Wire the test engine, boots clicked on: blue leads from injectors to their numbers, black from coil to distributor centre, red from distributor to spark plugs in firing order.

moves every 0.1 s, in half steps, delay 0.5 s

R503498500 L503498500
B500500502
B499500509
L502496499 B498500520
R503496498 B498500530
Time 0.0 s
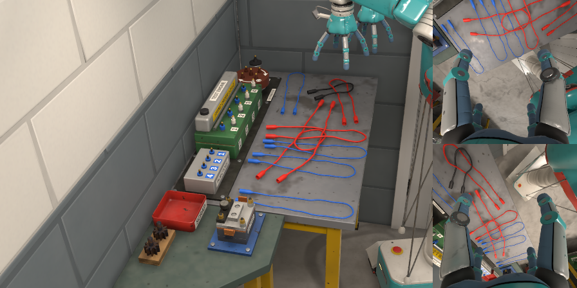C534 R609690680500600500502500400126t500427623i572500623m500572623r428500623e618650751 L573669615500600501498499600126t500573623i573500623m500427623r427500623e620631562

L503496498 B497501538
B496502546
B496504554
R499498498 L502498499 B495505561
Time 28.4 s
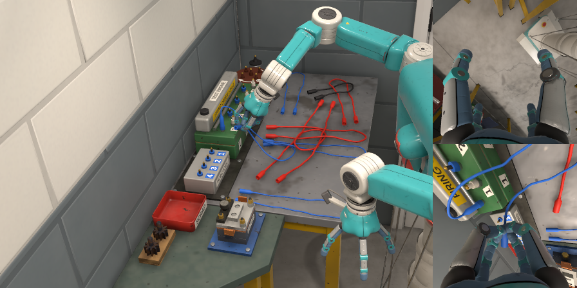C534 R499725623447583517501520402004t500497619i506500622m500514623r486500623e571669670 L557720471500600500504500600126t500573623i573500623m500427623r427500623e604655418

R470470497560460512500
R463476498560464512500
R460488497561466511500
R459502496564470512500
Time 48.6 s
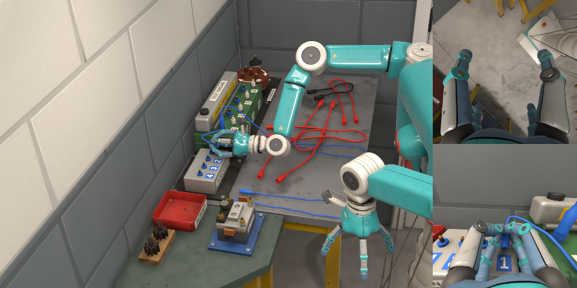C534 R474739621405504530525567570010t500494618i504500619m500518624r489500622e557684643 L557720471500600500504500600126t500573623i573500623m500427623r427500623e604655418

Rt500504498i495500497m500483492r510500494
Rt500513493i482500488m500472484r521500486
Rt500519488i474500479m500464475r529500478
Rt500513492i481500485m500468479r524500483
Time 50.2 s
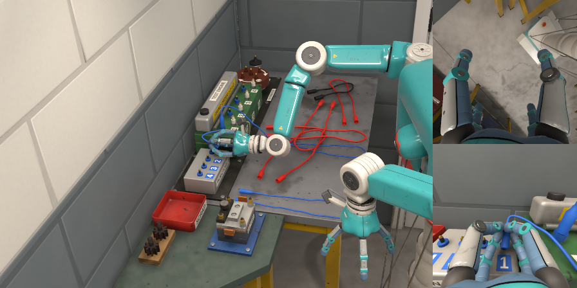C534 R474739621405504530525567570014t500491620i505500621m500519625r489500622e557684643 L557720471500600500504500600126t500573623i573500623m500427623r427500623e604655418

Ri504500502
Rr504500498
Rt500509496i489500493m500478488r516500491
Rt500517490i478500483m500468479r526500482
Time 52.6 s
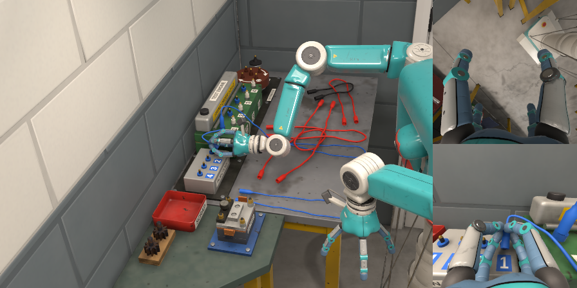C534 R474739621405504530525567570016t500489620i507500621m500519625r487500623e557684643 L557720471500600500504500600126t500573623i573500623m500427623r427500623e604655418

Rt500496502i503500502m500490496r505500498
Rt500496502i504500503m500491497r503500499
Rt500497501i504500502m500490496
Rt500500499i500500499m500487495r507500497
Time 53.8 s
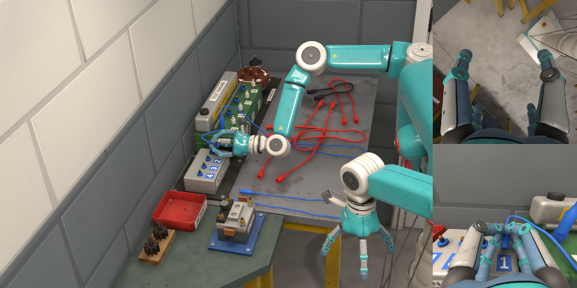C534 R474739621405504530525567570011t500493619i503500619m500518624r489500622e557684643 L557720471500600500504500600126t500573623i573500623m500427623r427500623e604655418

R590504459481506469500t500504498i495500497m500484493r510500495
R588512461480508467500t500513493i483500488m500473484r522500487e504476499
R584518461479510466500t500519488i475500480m500465475r529500478
R579522462478512464500t500513492i482500486m500469480r525500483
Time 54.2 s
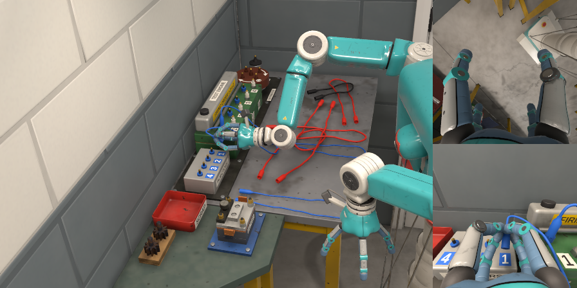C534 R480731618405510531529568567016t500490620i505500620m500519625r488500622e558677645 L557720471500600500504500600126t500573623i573500623m500427623r427500623e604655418

R579524465479514463500t500506497i491500494m500478488r516500490
R578526464481514462500t500498501i500500501m500488495r507500497
R578530464481514462500t500496502i504500503m500491497r503500499
R576534465482516463500t500497501i504500502
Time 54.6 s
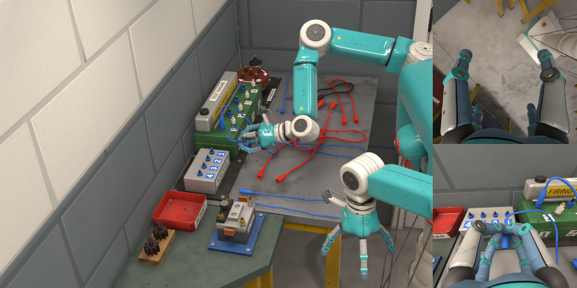C534 R499734609412536532548568555012t500492619i504500619m500518624r489500622e559670647 L557720471500600500504500600126t500573623i573500623m500427623r427500623e604655418

R576538465483516465500m500490496r504500498
R576544465485516466500t500505497i494500496m500484492r511500494
R569550468488514471500t500513492i483500488m500472484r522500486
R559554472490512477500t500519488i475500480m500465475r529500478
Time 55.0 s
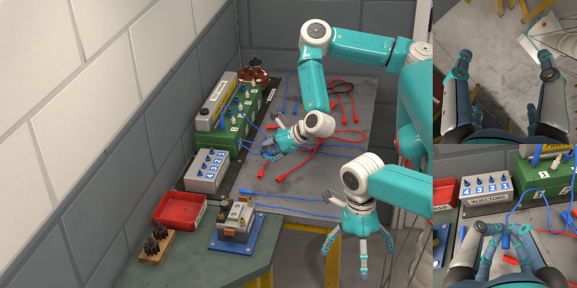C534 R517740601430563532571558539014t500491620i504500620m500519625r488500622e559669646 L557720471500600500504500600126t500573623i573500623m500427623r427500623e604655418

R543548480494508485500t500513492i482500486m500469480r525500483
R524538489497504492500t500505497i491500494m500478488r517500490
R510522497499502496500t500498501i500500501m500488495r507500497
R504508499t500496502i504500503m500491497r504500499
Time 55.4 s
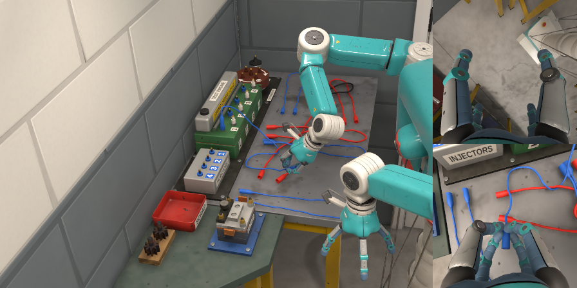C534 R534751593453583530588542524014t500491620i505500620m500518625r488500622e558675643 L557720471500600500504500600126t500573623i573500623m500427623r427500623e604655418

Rt500497501m500491496
Ri502500501r505500498
Rt500509495i489500492m500478488r517500490
Rt500513493i483500488m500474484r522500486
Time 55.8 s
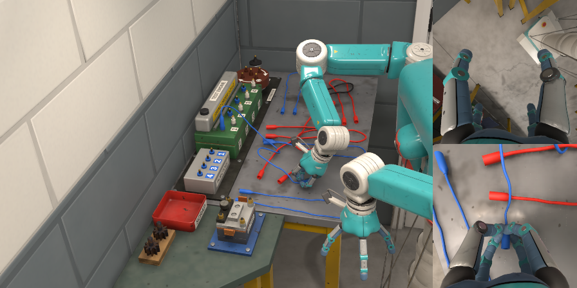C534 R541761590462588529592534518012t500492619i503500619m500518624r488500622e556683640 L557720471500600500504500600126t500573623i573500623m500427623r427500623e604655418

Rt500505497i492500494m500481489r514500491
Rt500490502i509500501m500496496r499500498
Rt500480503i520500503m500506499r489500501
Rt500482503i521500504m500507499r487500501
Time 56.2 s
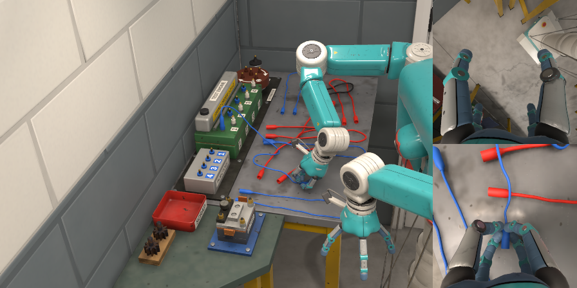C534 R542761590463588529593533518016t500489621i507500621m500518625r487500623e556684639 L557720471500600500504500600126t500573623i573500623m500427623r427500623e604655418

Rm500508500r487500502
Rt500497501i507500501m500505500r494500501
Rm500502500r498500500
hold
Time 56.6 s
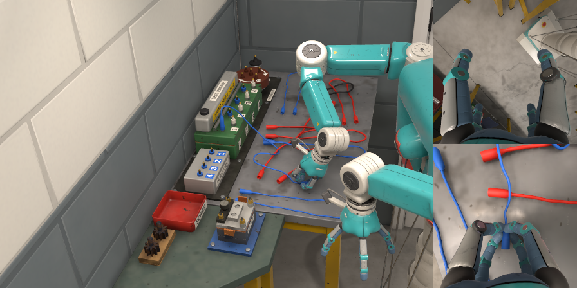C534 R542761590463588529593533518017t500488620i508500620m500518623r486500622e556684639 L557720471500600500504500600126t500573623i573500623m500427623r427500623e604655418

R500496500t500501500m500499500
Ri499500500
R500496500495500496500
R500494500490500490500t500501500
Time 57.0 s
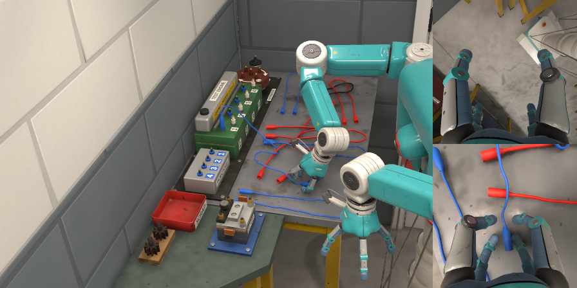C534 R542761590463588529593533518038t500473623i526500624m500525623r475500623e556684639 L557720471500600500504500600126t500573623i573500623m500427623r427500623e604655418

R500494503487500482500
R500492503484500479500r501500500
R498490504481500475500
R496486505478500471500
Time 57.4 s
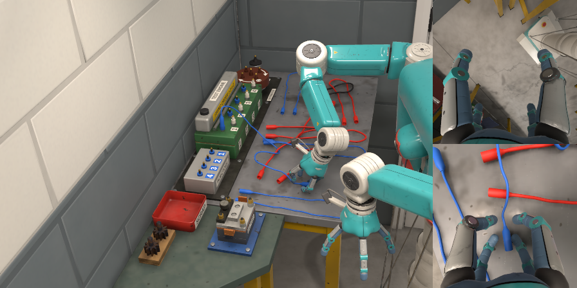C534 R541761590463588529593533517037t500474623i526500624m500525623r475500623e556684640 L557720471500600500504500600126t500573623i573500623m500427623r427500623e604655418

R495482506475500471500
R494478505477500473500
R494478505479500473500
R495478504482500476500
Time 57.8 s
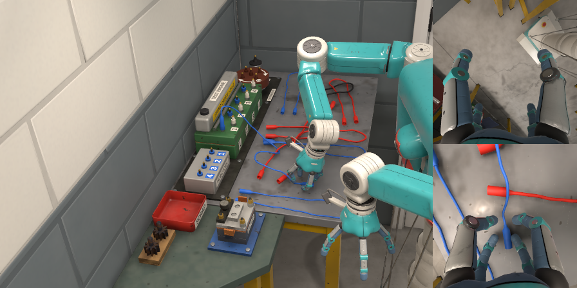C534 R541760590476595519597522515036t500475623i525500623m500525623r475500623e558683646 L557720471500600500504500600126t500573623i573500623m500427623r427500623e604655418

R497486502488500487500
hold
hold
hold
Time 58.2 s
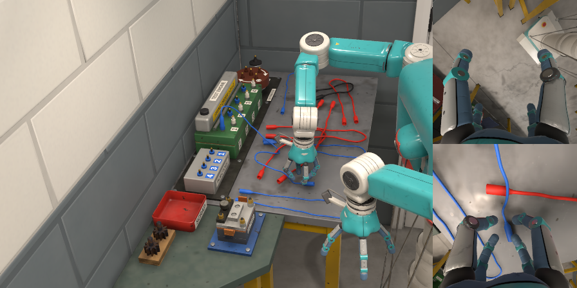C534 R540757590497600502599503512036t500475623i525500623m500525623r476500623e561683656 L557720471500600500504500600126t500573623i573500623m500427623r427500623e604655418

hold
hold
R503498500
hold
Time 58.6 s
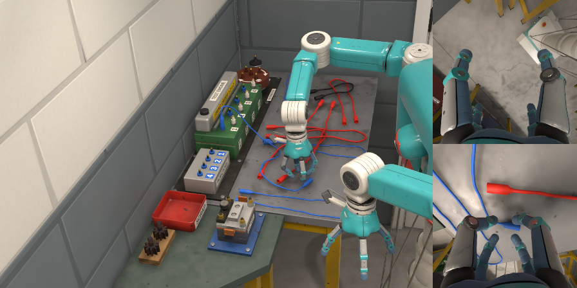C534 R540755591506600494599495513036t500475623i525500623m500525623r476500623e563684659 L557720471500600500504500600126t500573623i573500623m500427623r427500623e604655418

hold
R505490496502502499500
R507482492502508499500
R505484494503530500500e498484494
R505492496504552499500e498488494
R503496498505566496500e497494492
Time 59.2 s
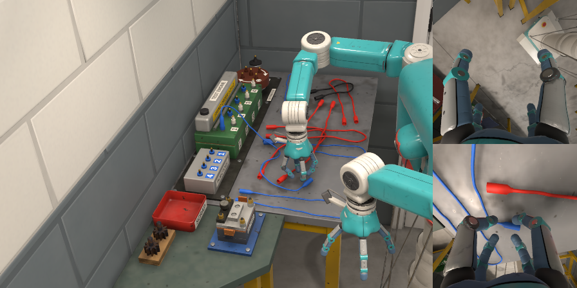C534 R540755591505600495599495513036t500475623i525500623m500525623r476500623e563684659 L557720471500600500504500600126t500573623i573500623m500427623r427500623e604655418

R503498498506574495500
R503498498508578497500
R503498498506578498500
R502498499506578498500
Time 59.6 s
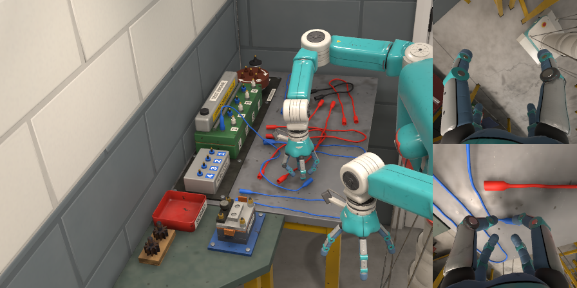C534 R541753590505600496600495497036t500475623i525500623m500525623r476500623e562682658 L557720471500600500504500600126t500573623i573500623m500427623r427500623e604655418

R502498499508578497500e497494492
R502498499509578498500
R503496498507576500500
R504496499507576500500
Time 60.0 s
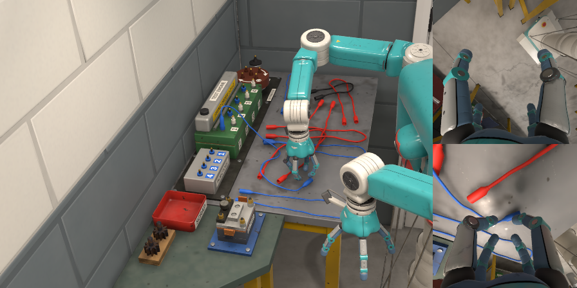C534 R541753589506600497583493445036t500475623i525500623m500525623r476500623e562681657 L557720471500600500504500600126t500573623i573500623m500427623r427500623e604655418

R503498500506578498500e498494494
R502500499507578500500
R503498498507578500500
R503498498507578500500
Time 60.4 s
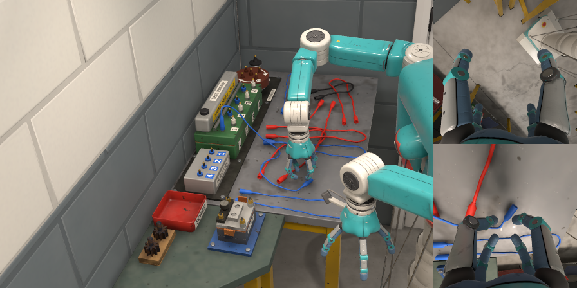C534 R541753589506600499538496408036t500475623i525500623m500525623r476500623e561681656 L557720471500600500504500600126t500573623i573500623m500427623r427500623e604655418

R502498499506578501500
R502498499506578501500e498492494
R502498499507578500500
R502498499508578501500
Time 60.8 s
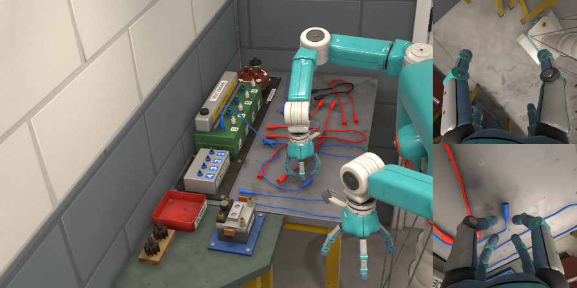C534 R542753589506600500482501402036t500475623i525500623m500525623r476500623e561679655 L557720471500600500504500600126t500573623i573500623m500427623r427500623e604655418

R503500500508576501500
R503500500507576502500
R502500499507578502500e499494496
R502498499507578502500
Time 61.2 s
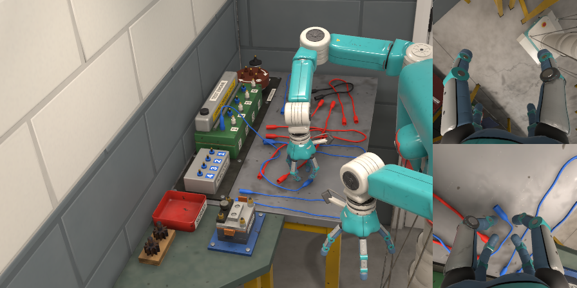C534 R542753588507600500430505429036t500475623i525500623m500525623r476500623e561679654 L557720471500600500504500600126t500573623i573500623m500427623r427500623e604655417

R502498499507578502500
R503500500508578501500e499492496
R503500500508578501500
R502498499507578502500
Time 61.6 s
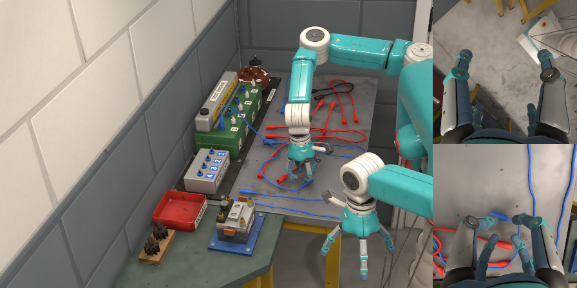C534 R542754588507600502403507479036t500475623i525500623m500525623r476500623e560678653 L557720471500600500504500600126t500573623i573500623m500427623r427500623e604655418

R500498500508578504500
R500500500508576504500e498490491
R502500499508576504500
R502498499508578504500
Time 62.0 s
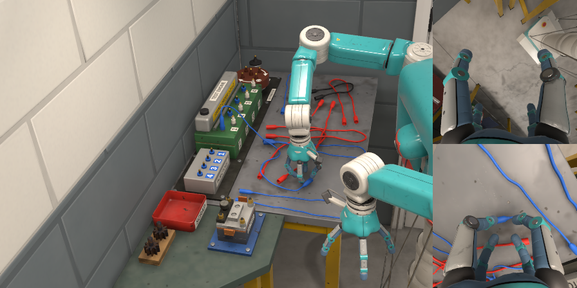C534 R542754588507600504407505537036t500475623i525500623m500525623r476500623e560676651 L557720471500600500504500600126t500573623i573500623m500427623r427500623e604655418

R503500500508576504500
R503500500506570505500
R502500499506562505500
R502500499504546502500e498484484
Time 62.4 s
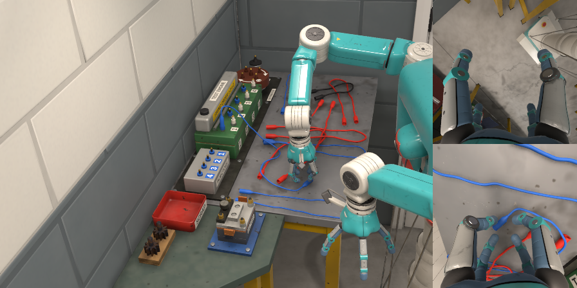C534 R542754588507600505442500582036t500475623i525500623m500525623r476500623e559675650 L557720471500600500504500600126t500573623i573500623m500427623r427500623e604655418

R503500500503530500500e502436463
R501498502501516502500e503438465
hold
hold
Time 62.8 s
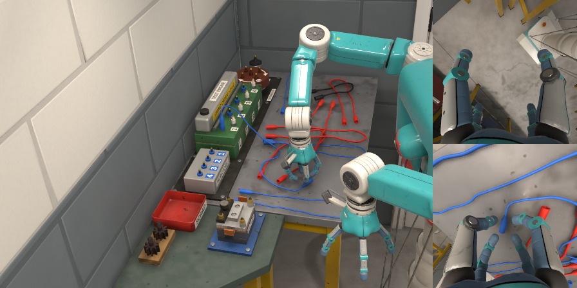C534 R542755588507600506493495600036t500475623i525500623m500525623r476500623e559674649 L557720471500600500504500600126t500573623i573500623m500427623r427500623e604655418

hold
R503508500500496500500
R503520500500494500500
R501528502500494500500
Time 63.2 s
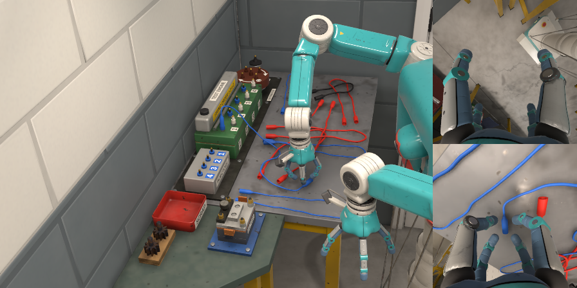C534 R542755588507600506513493599036t500475623i525500623m500525623r476500623e560665643 L557720471500600501504499600126t500573623i573500623m500427623r427500623e604655418

R501528502
R503520500
R503512500
hold
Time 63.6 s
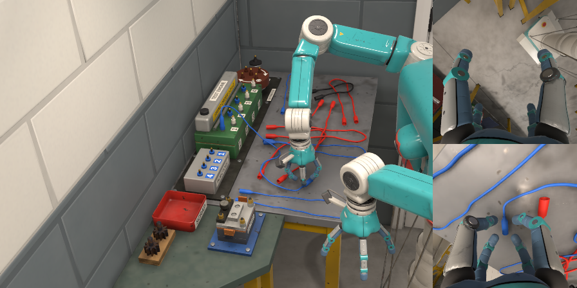C534 R543757588508600506511493599036t500475623i525500623m500525623r476500623e559665643 L557720471500600500504500600126t500573623i573500623m500427623r427500623e604655418

hold
R503500500500496500500t500503500i496500500m500497500r503500500
R504502499500494500500t500504500i495500500m500496500r504500500
Rt500504500
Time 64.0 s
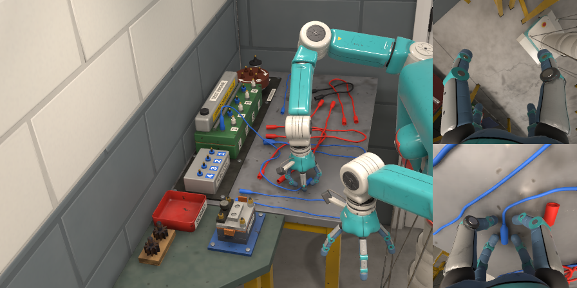C534 R543762588508600506509493599036t500475623i525500623m500525623r476500623e558669642 L557720471500600500504500600126t500573623i573500623m500427623r427500623e604655418

Rt500504500i495500500m500496500r504500500
Rt500504500i496500500m500496500r504500500
Rt500504500i496500500m500496500r504500500
Rt500504500i496500500m500496500r504500500
Ri496500500m500496500r504500500
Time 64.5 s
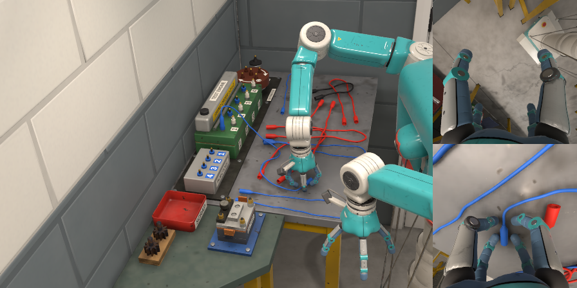C534 R543763588507600506507493599032t500478623i522500623m500523623r477500623e558670642 L557720471500600500504500600126t500573623i573500623m500427623r427500623e604655418

Rt500503501i496500501m500501500r499500500
Rt500503501i496500501m500501500r499500500
Rt500504501i496500501
Rt500505500i495500500
